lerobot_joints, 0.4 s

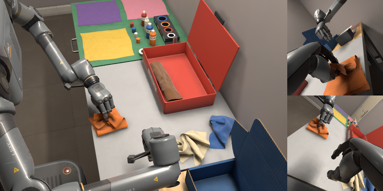R joints 12 61 -15 84 -76 77 96, 485 -298 108, 2 8 -100, 13 99 8, 20, tips 17 21 124, 26 71 125, 6 44 75, -13 41 66. L joints 15 49 -69 119 18 -10 14, 383 -50 37, 18 -47 -86, -31 80 -50, 0, tips 17 -39 122, 24 -55 124, 6 -45 64, -14 -43 56. Torso joints 691. Base. Camera 300 -844 971, 20 67 -72, 96 -28 1
{"right_j1.pos": 11.6, "right_j2.pos": 60.8, "right_j3.pos": -15.1, "right_j4.pos": 83.7, "right_j5.pos": -76.3, "right_j6.pos": 77.4, "right_j7.pos": 95.8, "right_grip.pos": 20, "right_thumb_x.pos": 16.8, "right_thumb_y.pos": 21.4, "right_thumb_z.pos": 123.6, "right_index_x.pos": 25.7, "right_index_y.pos": 71.0, "right_index_z.pos": 125.4, "right_middle_x.pos": 5.6, "right_middle_y.pos": 44.1, "right_middle_z.pos": 74.8, "right_ring_x.pos": -13.1, "right_ring_y.pos": 40.6, "right_ring_z.pos": 66.5, "left_j1.pos": 15.4, "left_j2.pos": 49.3, "left_j3.pos": -68.8, "left_j4.pos": 119.2, "left_j5.pos": 17.8, "left_j6.pos": -10.3, "left_j7.pos": 14.4, "left_grip.pos": 0, "left_thumb_x.pos": 16.7, "left_thumb_y.pos": -39.3, "left_thumb_z.pos": 122.1, "left_index_x.pos": 24.3, "left_index_y.pos": -55.4, "left_index_z.pos": 123.7, "left_middle_x.pos": 5.6, "left_middle_y.pos": -44.6, "left_middle_z.pos": 63.6, "left_ring_x.pos": -13.6, "left_ring_y.pos": -42.9, "left_ring_z.pos": 56.5, "t1.pos": 691.3, "forward.pos": 0.0, "left.pos": 0.0, "turn_left.pos": 0.0}

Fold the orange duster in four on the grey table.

{"right_j1.pos": 11.6, "right_j2.pos": 60.8, "right_j3.pos": -15.1, "right_j4.pos": 83.6, "right_j5.pos": -76.3, "right_j6.pos": 77.4, "right_j7.pos": 95.8, "right_grip.pos": 21, "right_thumb_x.pos": 16.8, "right_thumb_y.pos": 21.5, "right_thumb_z.pos": 123.6, "right_index_x.pos": 25.8, "right_index_y.pos": 70.8, "right_index_z.pos": 125.4, "right_middle_x.pos": 5.6, "right_middle_y.pos": 43.5, "right_middle_z.pos": 74.1, "right_ring_x.pos": -13.3, "right_ring_y.pos": 40.9, "right_ring_z.pos": 67.1, "left_j1.pos": 16.9, "left_j2.pos": 49.7, "left_j3.pos": -69.4, "left_j4.pos": 120.4, "left_j5.pos": 18.2, "left_j6.pos": -13.9, "left_j7.pos": 15.3, "left_grip.pos": 4, "left_thumb_x.pos": 16.7, "left_thumb_y.pos": -27.3, "left_thumb_z.pos": 123.1, "left_index_x.pos": 25.3, "left_index_y.pos": -65.4, "left_index_z.pos": 124.7, "left_middle_x.pos": 5.6, "left_middle_y.pos": -44.1, "left_middle_z.pos": 68.1, "left_ring_x.pos": -13.6, "left_ring_y.pos": -41.9, "left_ring_z.pos": 60.0, "t1.pos": 691.3, "forward.pos": 0.0, "left.pos": 0.0, "turn_left.pos": 0.0}
